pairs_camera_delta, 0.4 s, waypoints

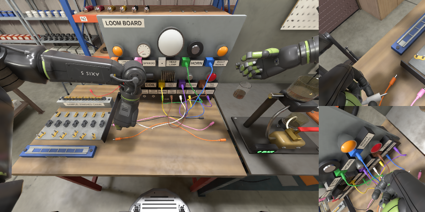R 262 -145 392, -98 1 21, 21 12 97, 11, tips 18 29 106, 18 65 108, 6 44 74, -10 40 66, -22 39 60. L -141 59 486, -11 32 94, 30 -89 34, 1, tips 17 -34 106, 19 -56 107, 7 -45 62, -10 -43 56, -22 -41 51. Base. Head 0 47. Camera 541, 0 -68 -73

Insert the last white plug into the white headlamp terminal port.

R: position x=+0 y=+0 z=+0 thumb thumb_x=+0 thumb_y=+0 thumb_z=+0 index index_x=+0 index_y=+0 index_z=+0 middle middle_x=+0 middle_y=+0 middle_z=+0 ring ring_x=+0 ring_y=+0 ring_z=+0 little little_x=+0 little_y=+0 little_z=+0 | L: position x=+83 y=-88 z=-6 rotation rx=+15.6 ry=+18.9 rz=+4.9 grip=-1 thumb thumb_x=+1 thumb_y=-6 thumb_z=-3 index index_x=+1 index_y=+6 index_z=-3 middle middle_x=+0 middle_y=+0 middle_z=+1 ring ring_x=+0 ring_y=+0 ring_z=+0 little little_x=+0 little_y=+0 little_z=+0 | base forward=+0 left=+0 turn_left=+0.0 | head pan=+0.1 tilt=+0.0
